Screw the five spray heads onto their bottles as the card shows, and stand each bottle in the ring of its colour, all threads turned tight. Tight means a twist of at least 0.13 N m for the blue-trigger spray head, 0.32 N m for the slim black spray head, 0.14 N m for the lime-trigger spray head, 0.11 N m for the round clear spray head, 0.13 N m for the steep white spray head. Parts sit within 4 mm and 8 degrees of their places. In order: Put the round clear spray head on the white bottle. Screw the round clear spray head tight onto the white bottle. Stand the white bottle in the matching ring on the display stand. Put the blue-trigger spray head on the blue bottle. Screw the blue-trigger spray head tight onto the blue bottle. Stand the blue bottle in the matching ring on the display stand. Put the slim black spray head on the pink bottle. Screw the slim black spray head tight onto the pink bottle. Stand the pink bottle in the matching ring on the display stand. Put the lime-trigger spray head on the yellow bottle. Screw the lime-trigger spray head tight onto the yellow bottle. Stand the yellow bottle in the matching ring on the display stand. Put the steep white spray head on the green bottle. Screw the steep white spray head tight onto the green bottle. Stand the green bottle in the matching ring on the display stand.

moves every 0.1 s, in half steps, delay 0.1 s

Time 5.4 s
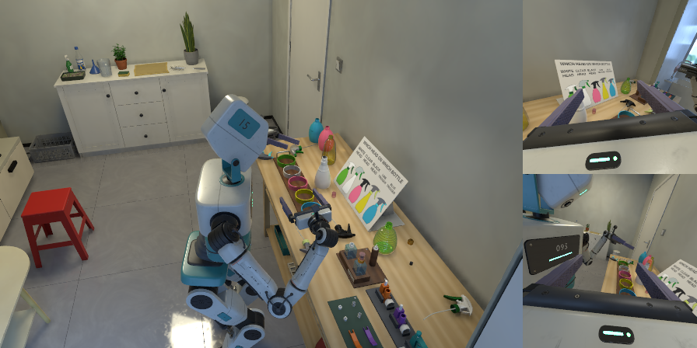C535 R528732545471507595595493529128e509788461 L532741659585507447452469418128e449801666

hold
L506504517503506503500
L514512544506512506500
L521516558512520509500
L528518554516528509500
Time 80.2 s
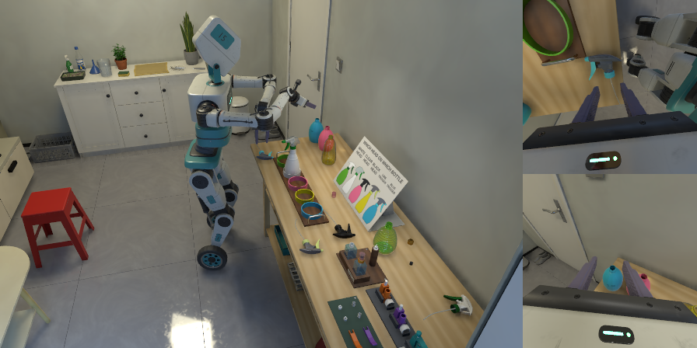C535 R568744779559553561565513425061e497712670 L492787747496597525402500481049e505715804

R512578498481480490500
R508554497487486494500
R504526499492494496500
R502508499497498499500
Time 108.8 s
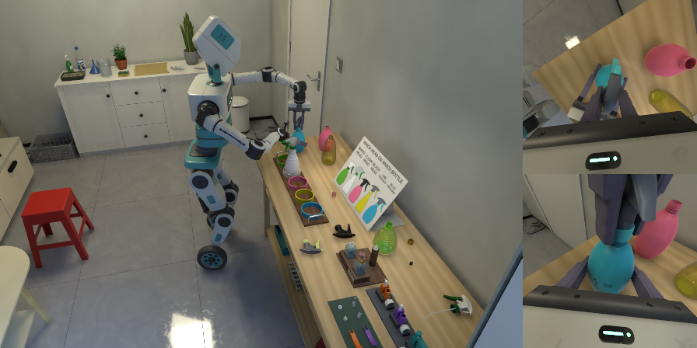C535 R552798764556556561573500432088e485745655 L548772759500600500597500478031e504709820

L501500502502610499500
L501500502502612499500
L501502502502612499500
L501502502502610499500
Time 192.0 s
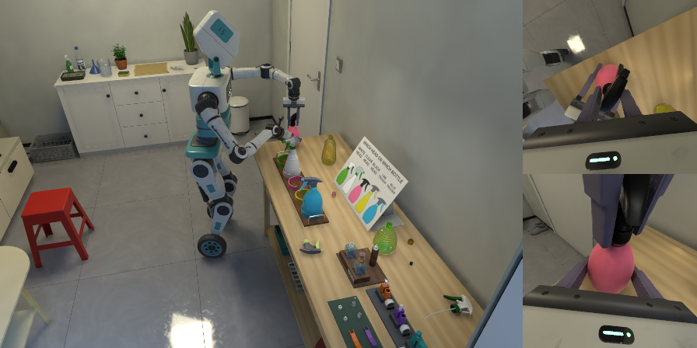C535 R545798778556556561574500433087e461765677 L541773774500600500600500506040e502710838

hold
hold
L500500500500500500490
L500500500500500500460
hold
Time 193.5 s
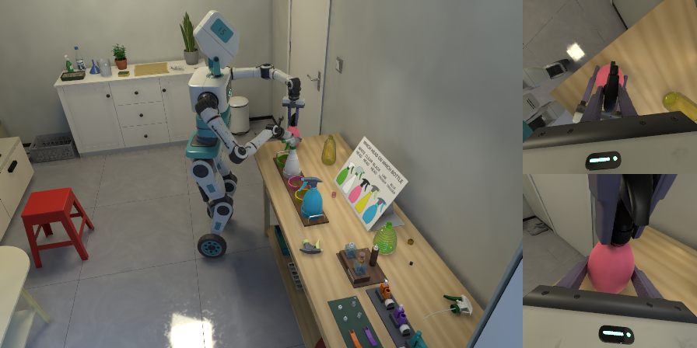C535 R545798778556556561574500432087e461765677 L541773774500600500594500465031e502710838

L502502499500602500500
L502502499500602500500
L503502501500604500500
L500502500500604500500
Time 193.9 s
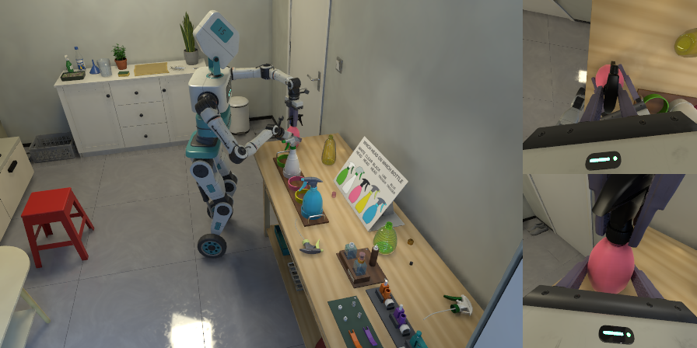C535 R545798778556556561574500432087e461765677 L541773774500600500542500409031e502710838

L500502500502604499500
L502502499502604499500
L503502501502604499500
L503502501502602499500
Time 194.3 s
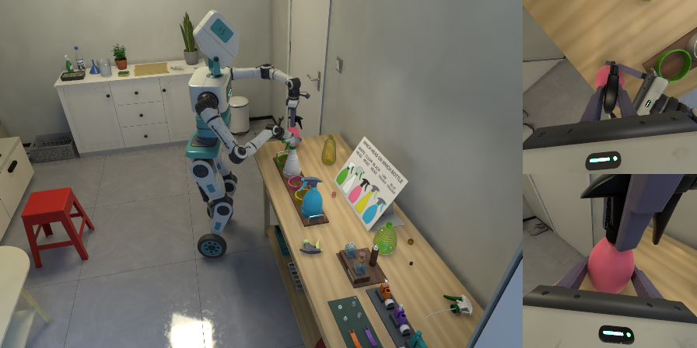C535 R545798778556556561574500432087e461765677 L541773774500600500466500406031e502711838

L503502501502602499500
L503502501502604499500
L503502501502604499500
L503502501502604499500
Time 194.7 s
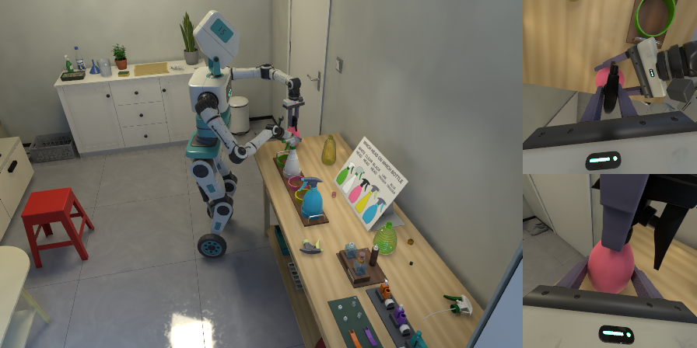C535 R545798778556556561574500432087e461765677 L541773774499600500410499457031e502711838

L502502499501604497500
L502502499501602497500
L502502499502602499500
L502502499502604499500
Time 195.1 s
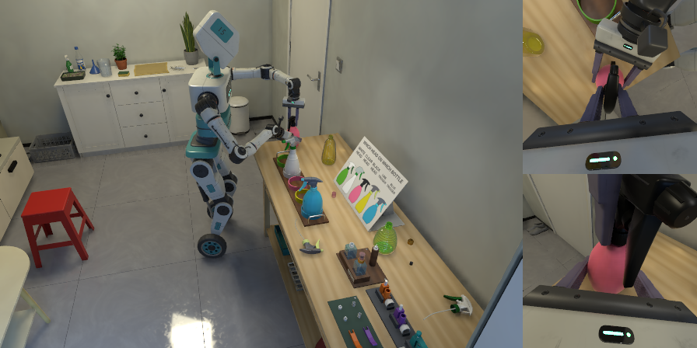C535 R545798778556556561574500432087e461765677 L541773774500600500405500532031e502711838

L502502499501604497500
L503502501501604497500
L503502501499604498500
L502502499500604500500
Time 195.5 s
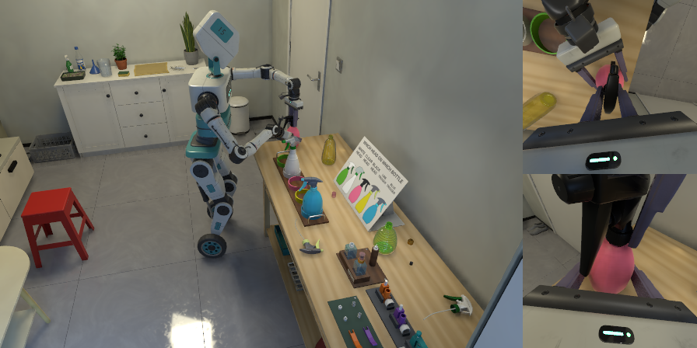C535 R545798778556556561574500432087e461765677 L541773774500600500456500590031e502711838

L502502499501602497500
L502502499501602497500
L502502499500600500500
L502500499500582500500
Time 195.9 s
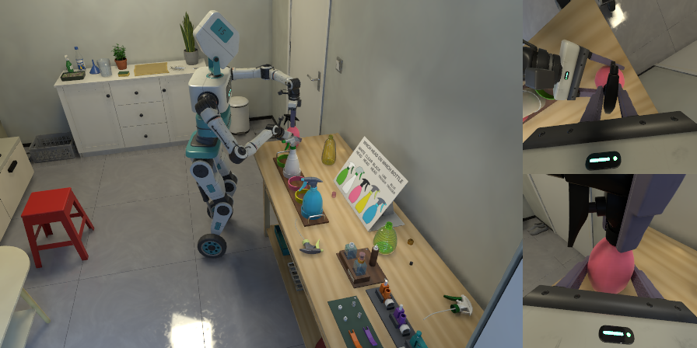C535 R545798778556556561574500432087e461765677 L541773774500600500531500595031e502711838

L500500500499564498500
L500500500499558498500
L500500500500554500500
L500500500502536499500
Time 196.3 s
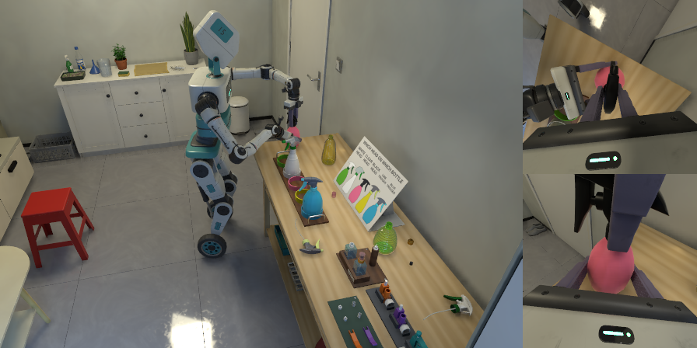C535 R545798778557556560573500431086e461766678 L541773774501600500571500571031e502711838

hold
hold
hold
L501500502500502500510
L501500502500502500509
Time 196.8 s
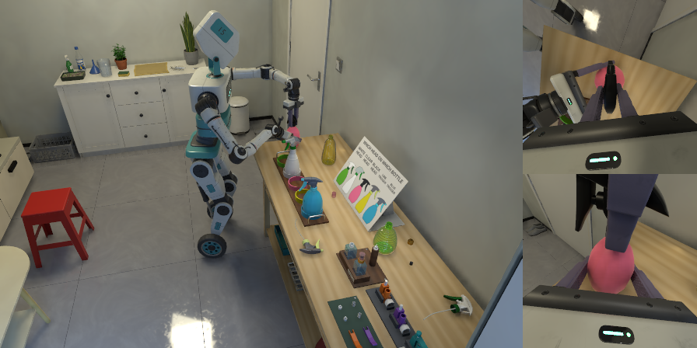C535 R545798778557556560573500431086e461766678 L541774774501600500577499564030e502711838

hold
hold
hold
hold
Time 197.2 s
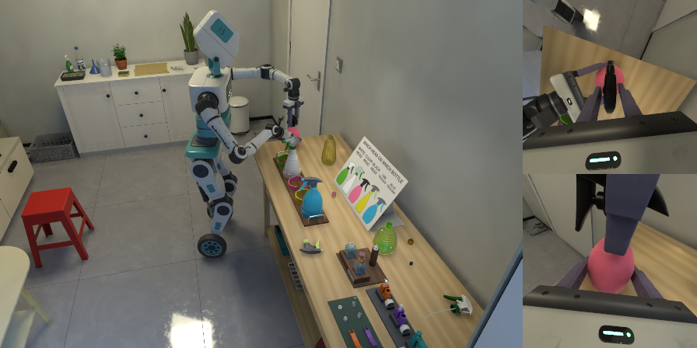C535 R545798778556556561574500432086e461765678 L541773774501600500577499564040e502711839

L500502500500480500500
L500502500500440500500
L500500500500412500500
L500500500500402500500
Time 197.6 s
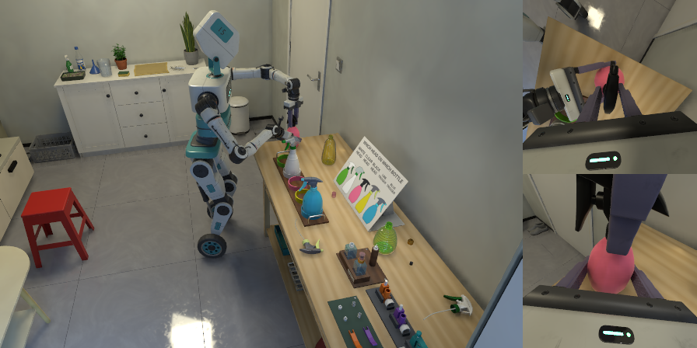C535 R545798778556556561574500433086e461765677 L541774774501600500563499578039e502711838

L502500499500400500500
L500500500498402501500
L500500500498402501500
L500500500500402500500
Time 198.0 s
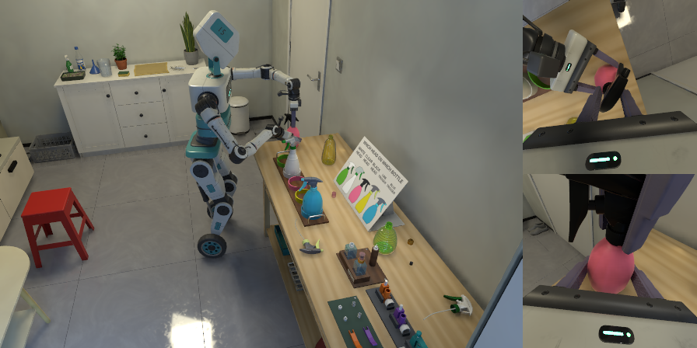C535 R545798778556556561574500433086e461765677 L541774774501600501494499600039e502711838

L500500500500402500500
L499500498500402500500
L500500500499402498500
L502500499499402498500
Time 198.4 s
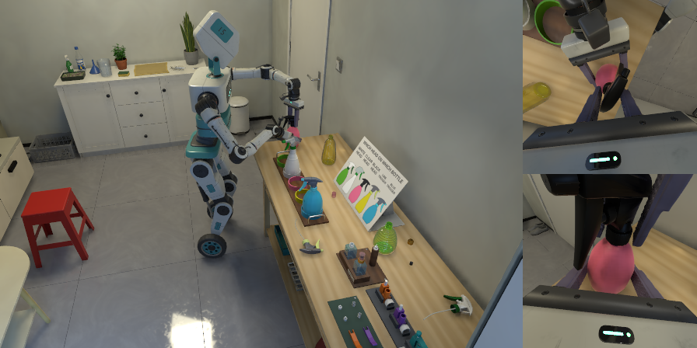C535 R545798778556556561574500433086e461765677 L541773774500600501428499570039e502711838

L502500499498402501500
L500502500498400501500
L500502500500422500516
L500500500500464500500
